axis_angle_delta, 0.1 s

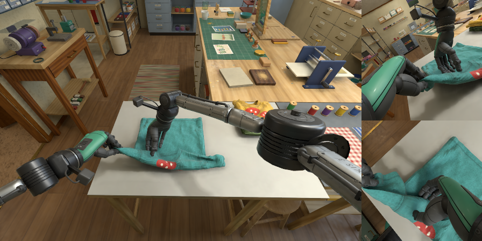R 435 112 921, -69 16 -70, 70 38 -61, 39, tips 15 20 124, 21 74 125, 4 74 125, -12 75 122, -28 77 109. L 402 214 980, 34 -31 -89, -89 19 -41, 0, tips 16 -41 124, 22 -52 126, 4 -46 124, -13 -47 122, -28 -49 109. Base. Head 0 46. Camera 87 0 1453, 69 0 -73, 0 -100 0

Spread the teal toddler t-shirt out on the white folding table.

right position: 0.1 0.1 -0.2; gripper: 4.0; thumb: 0.0 0.0 0.0; index: 0.0 0.1 0.0; middle: 0.0 0.0 0.0; ring: 0.0 0.0 0.0; little: 0.0 0.0 0.0
left position: 0.0 0.0 0.0; thumb: 0.5 -4.2 -2.6; index: -0.4 2.7 -1.3; middle: 0.1 1.0 -0.6; ring: 0.0 -0.1 0.0; little: 0.0 -0.1 0.0
base: 0.0 0.0 0.0
